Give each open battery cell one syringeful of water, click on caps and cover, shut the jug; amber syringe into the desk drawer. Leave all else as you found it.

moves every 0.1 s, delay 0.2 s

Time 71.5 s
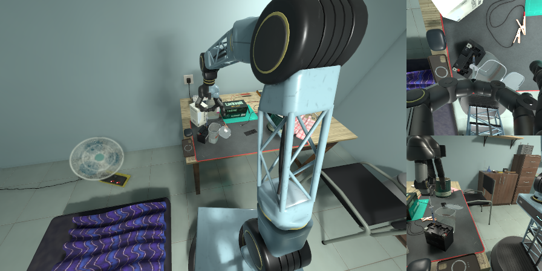C548 R507629415499600499600502505000t500488658i530595676m500506660r470594676e538515313 E502548

R500507500
R500508500
R500508500e503501503
R500507500
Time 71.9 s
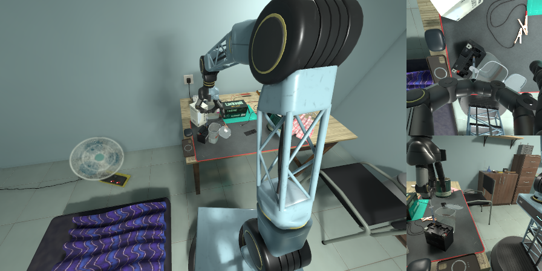C548 R507632415499600498600502505000t500488658i530595676m500506660r470594676e538515314 E502548

R501507500
R500507500
R500507500
R500507500
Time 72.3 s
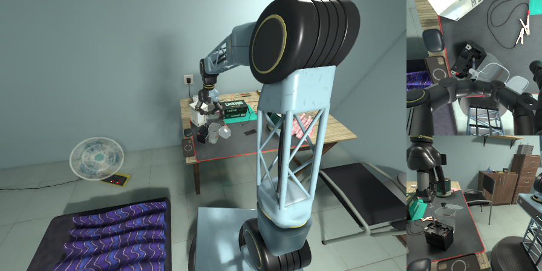C548 R507635415499600498600502505000t500488658i530595676m500506660r470594676e538516315 E502548

R500507500
R500507500
R501507500
hold
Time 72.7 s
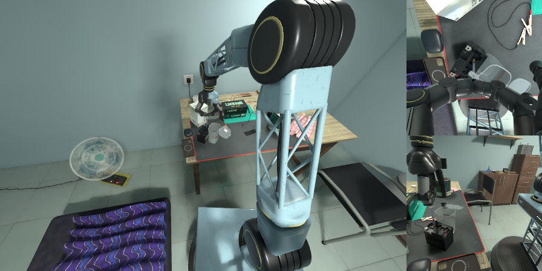C548 R506637415499600498600502505000t500488658i530595676m500506660r470594676e538517316 E502548

hold
R500500500
hold
hold
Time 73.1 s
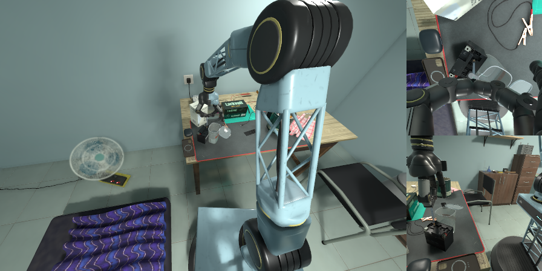C548 R507638415499600499600502505000t500488658i530595676m500506660r470594676e538517317 E502548

R500491500
R500481500
R500471500
R501468499
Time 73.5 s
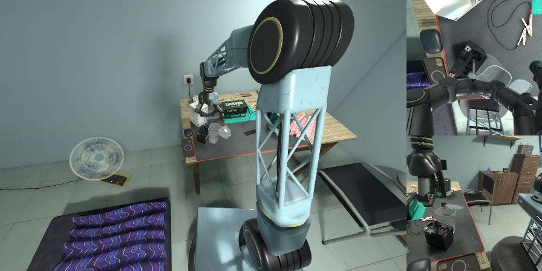C548 R507635415499600499600502505000t500488658i530595676m500506660r470594676e538516315 E502548

R506469495500505500500
R513474489500511500500
R522485481500519500500
R527498477499524499500
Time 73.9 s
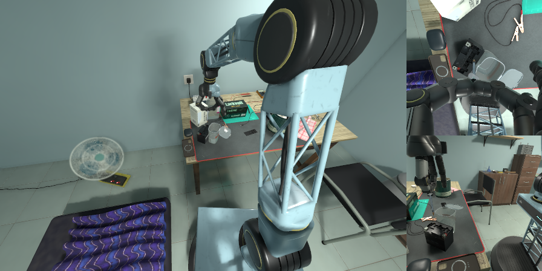C548 R509623413499600499600501498000t500488658i530595676m500506660r470594676e540513309 E502548

R518514482498524494500
R505527492497521488500
R491539501494517482500
R487544505493513479500
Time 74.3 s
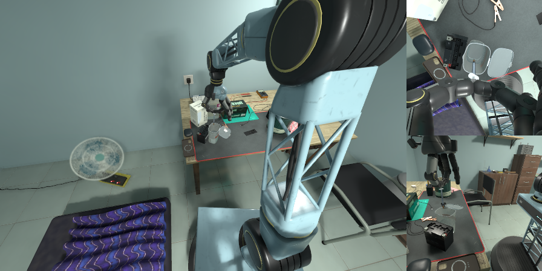C548 R516627406505600497594494467000t500488658i530595676m500506660r470594676e538511305 E502548

R488542506491507478500
R491537505491502479500
R495528504492500483500e475529535
R497522502495500488500e485522526
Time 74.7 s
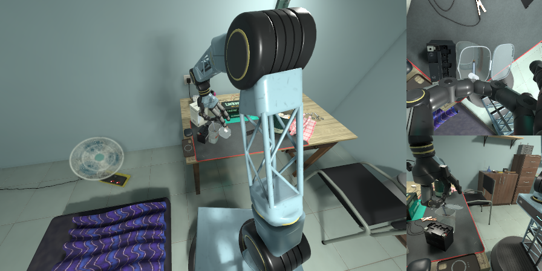C548 R513643407532593484583464458000t500488658i530595676m500506660r470594676e524523322 E502548

R499517501
R498514500499500498500
R498508500
hold
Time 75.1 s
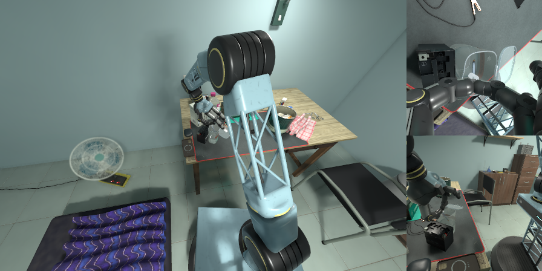C548 R512651408542588479579453460000t500488658i530595676m500506660r470594676e519530330 E502548

R500500500
hold
hold
R499500500
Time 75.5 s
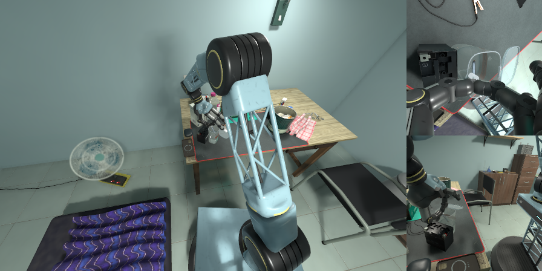C548 R512652408542588479579453460000t500488658i530595676m500506660r470594676e519530330 E502548

R498500501
R496500502
R496500502
R496500502
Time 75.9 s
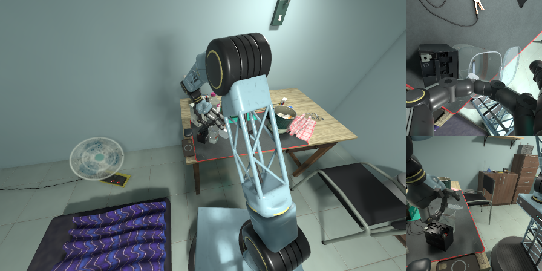C548 R511652408542588479579453460000t500488658i530595676m500506660r470594676e518530331 E502548

R496500502
R501500500
hold
hold
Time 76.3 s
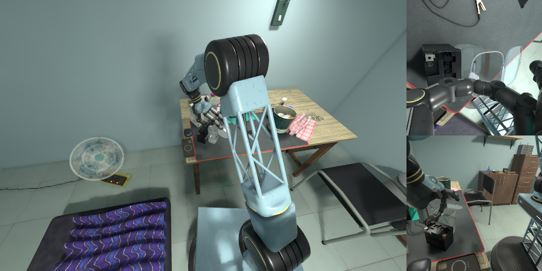C548 R510652409542588479579453460000t500488658i530595676m500507660r470594676e518531331 E502548

hold
hold
hold
R498497500
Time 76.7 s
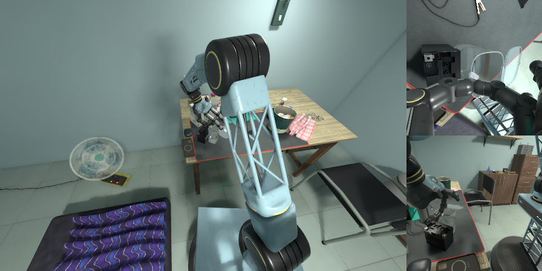C548 R510652409542588479579453460000t500488658i530595676m500507660r470594676e518531331 E502548

R497495501
R496494502
R497494502e505499501
R497494502e506499501
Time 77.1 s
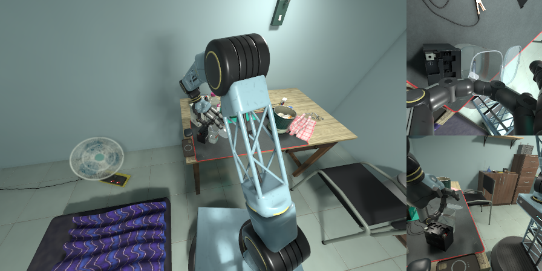C548 R509650409542588479579453460000t500488658i530595676m500507660r470594676e518530331 E502548

R497494502
R496495502
R496495502
R496494502
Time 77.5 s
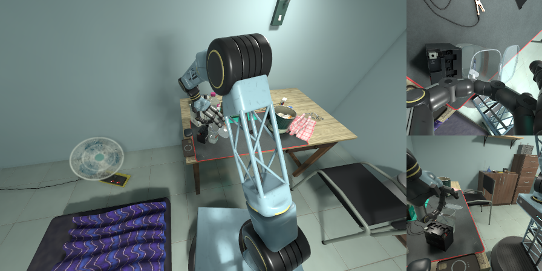C548 R508648410542588479579453460000t500488658i530595676m500507660r470594676e519530331 E502548

R496494502
R496495501
R496495501
R496494502
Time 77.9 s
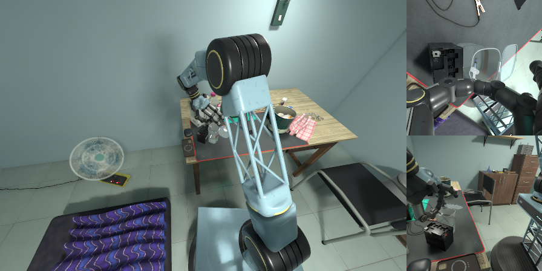C548 R507646410542588479579453460000t500488658i530595676m500506660r470594676e519530331 E502548

R496494502
R496494502
R497495502m500493496
R497494502t500503498i500501499m500495497r500502500
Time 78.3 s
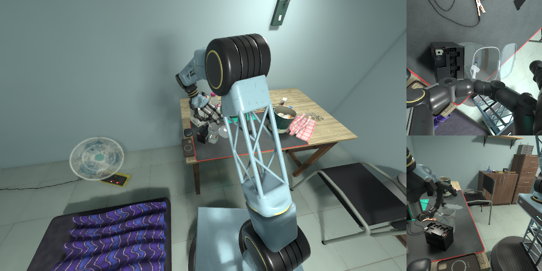C548 R505643411542588479579453460000t500488658i530595676m500506660r470594676e518530331 E502548

R497494502i500506497m500496498r500506497
R496494502i500508496r500508496
R496494502i500508496r500508496
R497495501i500506497r500506497
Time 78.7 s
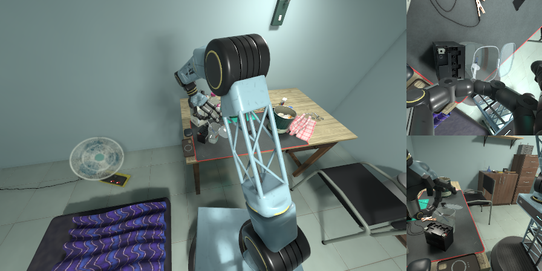C548 R504641412542588479579453460000t500488658i530600674m500507660r470599674e518531331 E502548

R497495501i500504498r500504498
Ri500503498r500503498
R500498500
R505495498501500502500
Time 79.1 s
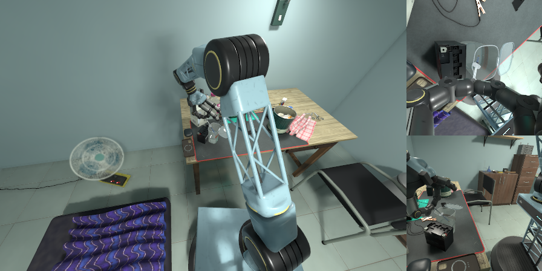C548 R503639412542588479579453460000t500488658i530606671m500507660r470606671e517531331 E502548

R509490496502500503500
R511479494504500507500i500501500
R510469493505500510500m500496498
R512461492506500513500
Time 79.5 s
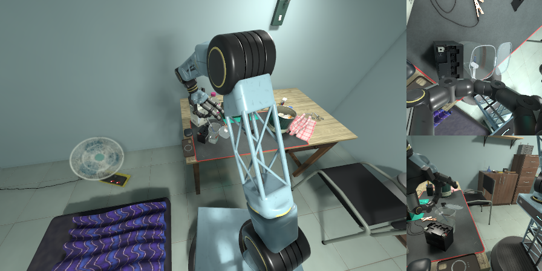C548 R505635411538591481581457459000t500488658i530607670m500507660r470607670e521526326 E502548

R514459492507499515500i500497501m500495497r500498501
R516461492506495516500t500504498i500495502m500494497r500496503
R518464491506490516500i500493504r500493504
R520468492505487516500t500505497i500494504m500492496r500492504
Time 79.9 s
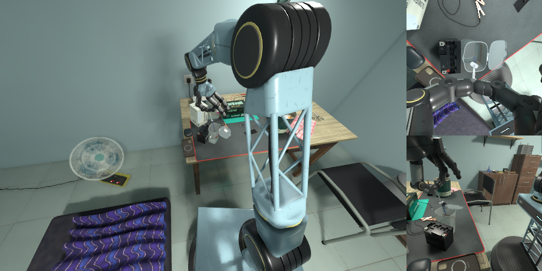C548 R510620408520598491588478459000t500488658i530604671m500507660r470605671e533515311 E502548

R517470493504486515500i500494503
R505479500502484511500i500495502r500495502
R488490507501481507500i500496502
R476500512500480503500
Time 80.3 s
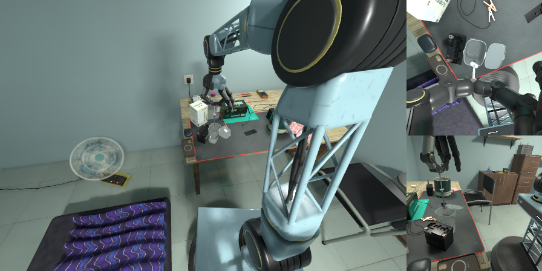C548 R515608406501600499597499477000t500488658i530597675m500507660r470597675e542508299 E502548

R474503513500481501500
R479509510500486500500r500499501
R487514507500491500500
R496521502
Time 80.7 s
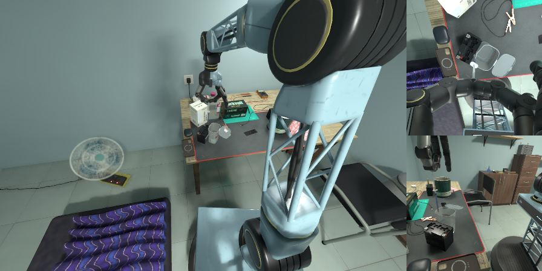C548 R506609411499600499600501502000t500488658i530595676m500507660r470595676e541511304 E502548

R499523500
R500523500
R500518500
R500510500
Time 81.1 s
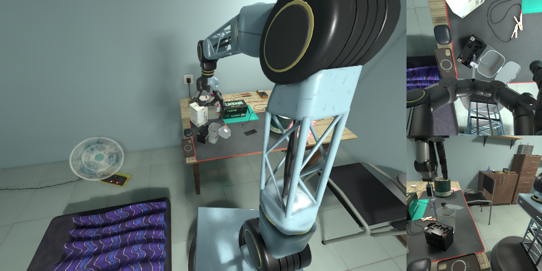C548 R505618411499600498600501506000t500488658i530595676m500507660r470595676e540512308 E502548

hold
hold
hold
hold
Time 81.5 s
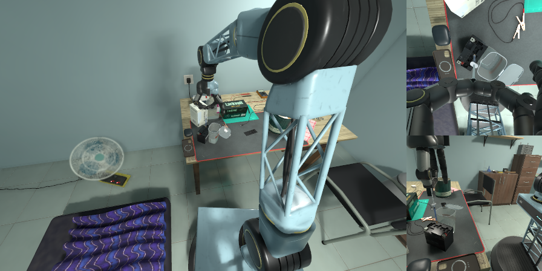C548 R505620411499600499600501506000t500488658i530595676m500507660r470595676e540512308 E502548

R500501499
R499502498
R499502498
hold
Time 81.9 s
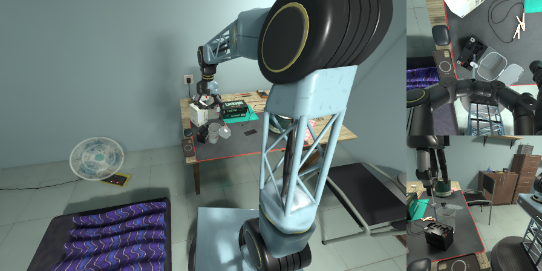C548 R505621411499600499600501506000t500488658i530595676m500507660r470595676e540512308 E502548

hold
hold
R500502500
R500504500
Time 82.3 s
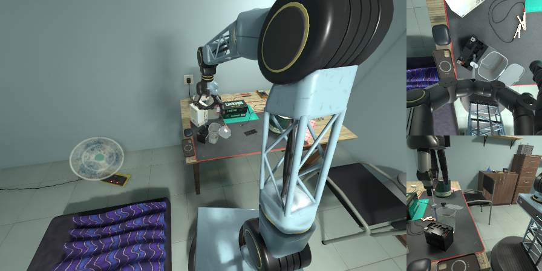C548 R504621411499600499600501506000t500488658i530595676m500507660r470595676e540512308 E502548

R500505500
R500505499
R500504499
R500504500
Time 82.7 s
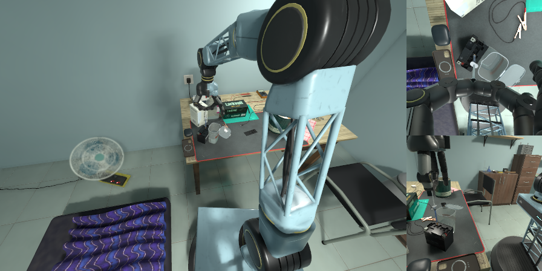C548 R504623411499600499600501506000t500488658i530595676m500507660r470595676e539513309 E502548

hold
hold
R500500500
hold
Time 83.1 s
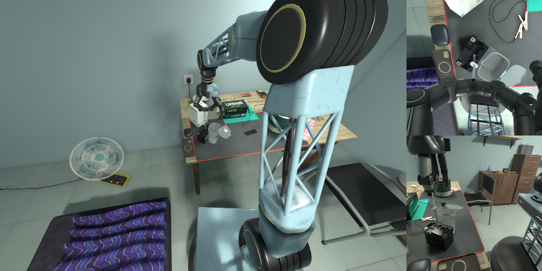C548 R504624411499600499600501506000t500488658i530595676m500507660r470595676e539513309 E502548

hold
R500503500
R500505500
R500507500
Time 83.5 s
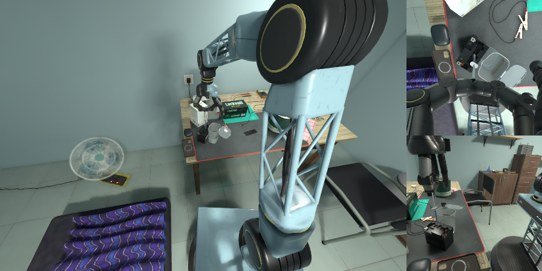C548 R504624411499600499600501506000t500488658i530595676m500507660r470595676e539513309 E502548

R501507500
R501508500
R500508500
R500507499
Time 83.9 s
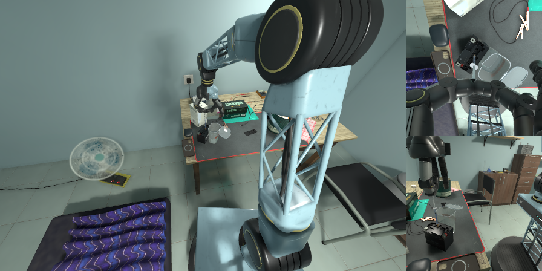C548 R504627411499600499600501506000t500488658i530595676m500507660r470595676e539513310 E502548

R500507499e503501503
R501507500
R500507501
R500507500
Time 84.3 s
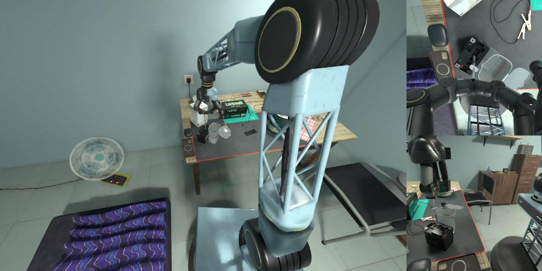C548 R504630411499600499600501506000t500488658i530595676m500507660r470595676e540514311 E502548

R500507500
R501507500
R500507500
R500507500
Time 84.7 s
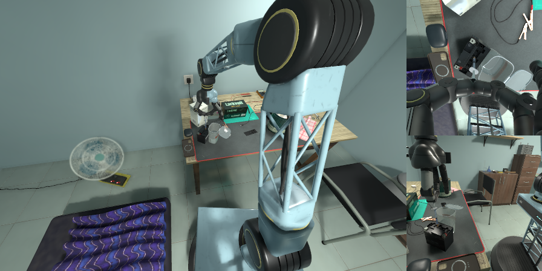C548 R504633411499600499600501506000t500488658i530595676m500507660r470595676e540514312 E502548

R500507500
R501508500
R501508500
R500507500
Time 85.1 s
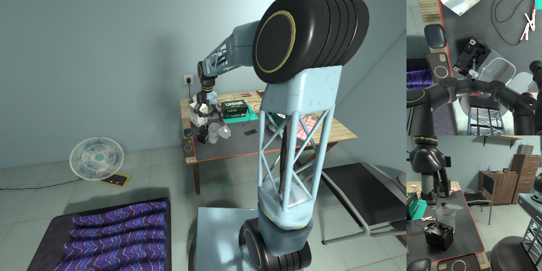C548 R504636411499600499600501506000t500488658i530595676m500507660r470595676e539515314 E502548

R500506500
R500504500
hold
hold
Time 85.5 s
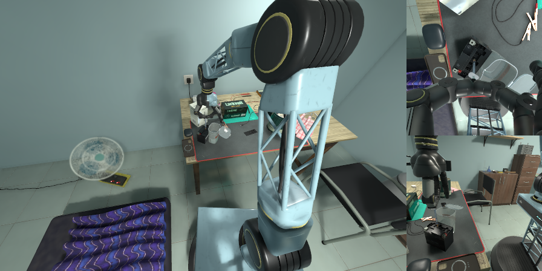C548 R504638411499600499600501506000t500488658i530595676m500507660r470595676e539516315 E502548

hold
R501500495505500500500
R501501489510500501500
R501500485513500501500
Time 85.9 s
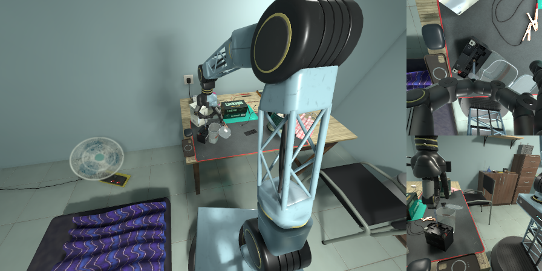C548 R504639410499600501600501506000t500488658i530595676m500507660r470595676e539515313 E502548

R501501486513500501500m500492495
R500502487513500501500
R500503487513500500500
R501503487513500500500
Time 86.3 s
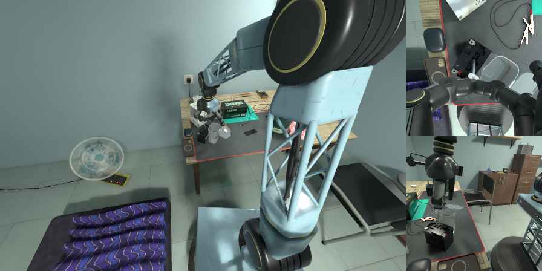C548 R505639405497598518600502506000t500488658i530595676m500507660r470595676e540509301 E502548

R501504487513500500500
R502504487513500501500
R500505488513500501500
R501506489512500501500
